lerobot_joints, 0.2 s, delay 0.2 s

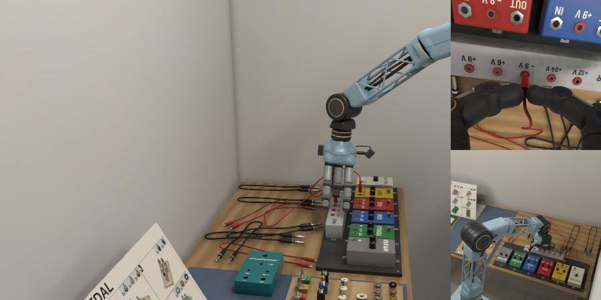R joints 7 17 -10 109 8 50 -126, 643 -148 96, 9 3 -100, -25 97 1, 2, tips 0 -15 159, 30 95 176, 0 11 161, -30 96 176. Torso joints 320. Base. Camera 241 1500 722, 41 -87 -27, -91 -41 -5
{"j1.pos": 7.3, "j2.pos": 16.5, "j3.pos": -10.0, "j4.pos": 109.5, "j5.pos": 7.8, "j6.pos": 50.3, "j7.pos": -125.7, "grip.pos": 1, "thumb_x.pos": 0.0, "thumb_y.pos": -14.6, "thumb_z.pos": 158.8, "index_x.pos": 30.3, "index_y.pos": 95.2, "index_z.pos": 175.8, "middle_x.pos": 0.0, "middle_y.pos": 10.7, "middle_z.pos": 160.9, "ring_x.pos": -30.3, "ring_y.pos": 95.5, "ring_z.pos": 175.8, "t1.pos": 319.8, "forward.pos": 0.0, "left.pos": 0.0, "turn_left.pos": 0.0}

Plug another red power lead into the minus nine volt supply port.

{"j1.pos": 7.4, "j2.pos": 16.3, "j3.pos": -10.0, "j4.pos": 109.2, "j5.pos": 7.7, "j6.pos": 50.8, "j7.pos": -125.8, "grip.pos": 0, "thumb_x.pos": 0.0, "thumb_y.pos": 1.2, "thumb_z.pos": 148.4, "index_x.pos": 30.3, "index_y.pos": 96.1, "index_z.pos": 176.1, "middle_x.pos": 0.0, "middle_y.pos": -14.2, "middle_z.pos": 143.6, "ring_x.pos": -30.3, "ring_y.pos": 95.8, "ring_z.pos": 175.6, "t1.pos": 319.8, "forward.pos": 0.0, "left.pos": 0.0, "turn_left.pos": 0.0}
